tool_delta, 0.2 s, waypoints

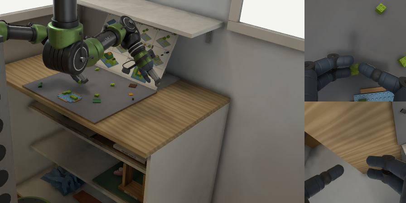R 61 639 1378, 44 87 22, -44 0 90, 35, tips 0 -27 129, 12 26 130, -12 26 130. L -238 739 1557, 32 88 36, 63 8 -77, 8, tips 0 13 129, 12 -11 130, -12 -14 131. Base. Camera 779, 4 46 89, 100 -8 0

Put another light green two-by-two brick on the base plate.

R500500500500500500501t500500500i500500500m500500500 L440518466505501517497t500499500i500500500m500503499
